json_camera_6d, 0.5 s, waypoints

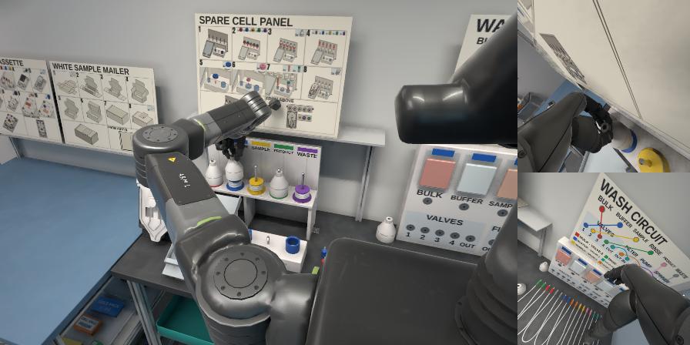R 551 -94 543, 2 85 53, 32 -51 80, 96, tips 15 -12 123, 21 106 124, 4 106 125, -13 107 122, -28 104 102. L -77 -53 1013, 0 80 61, 71 43 -56, 11, tips 15 -32 124, 24 -55 126, 6 -60 125, -10 -43 56, -22 -42 51. Base. Camera 1567, -2 -85 -53
{"right": {"position": [0.551, -0.094, 0.543], "rotation": [-0.946, -0.157, 0.284, 0.324, -0.507, 0.799], "gripper": 0.096, "thumb": [0.015, -0.012, 0.123], "index": [0.021, 0.106, 0.124], "middle": [0.004, 0.106, 0.125], "ring": [-0.013, 0.107, 0.122], "little": [-0.028, 0.104, 0.102]}, "left": {"position": [-0.077, -0.053, 1.013], "rotation": [0.707, -0.427, 0.564, 0.707, 0.431, -0.561], "gripper": 0.011, "thumb": [0.015, -0.032, 0.124], "index": [0.024, -0.055, 0.126], "middle": [0.006, -0.060, 0.125], "ring": [-0.010, -0.043, 0.056], "little": [-0.022, -0.042, 0.051]}, "base": [0.000, 0.000, 0.000]}

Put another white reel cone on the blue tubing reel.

{"right": {"position": [0.551, -0.094, 0.543], "rotation": [-0.946, -0.156, 0.283, 0.323, -0.510, 0.797], "gripper": 0.096, "thumb": [0.015, -0.012, 0.123], "index": [0.021, 0.106, 0.124], "middle": [0.004, 0.106, 0.125], "ring": [-0.013, 0.107, 0.122], "little": [-0.028, 0.104, 0.102]}, "left": {"position": [-0.076, -0.032, 1.025], "rotation": [0.711, -0.427, 0.558, 0.703, 0.422, -0.573], "gripper": 0.000, "thumb": [0.018, -0.043, 0.121], "index": [0.023, -0.049, 0.124], "middle": [0.006, -0.054, 0.122], "ring": [-0.010, -0.042, 0.056], "little": [-0.021, -0.041, 0.052]}, "base": [0.000, 0.000, 0.000]}
